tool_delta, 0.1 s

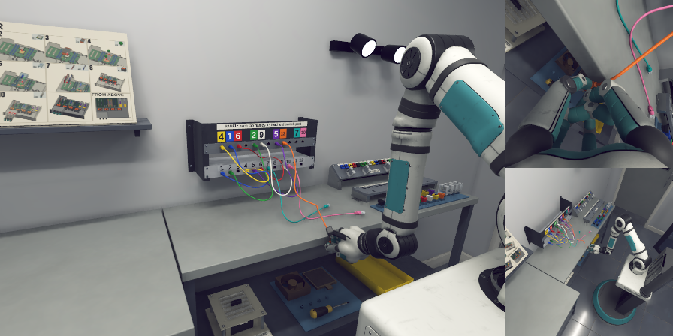R 267 474 765, -36 52 78, 89 -5 44, 5, tips 0 -5 144, -15 5 114, 6 10 140, -7 13 140, 21 7 89. Base. Camera 1308, 0 27 96, 100 -2 0

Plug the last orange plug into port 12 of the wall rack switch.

R502501499500498499495t500516489i496502493m500494497r506488491l499499505 B500500500
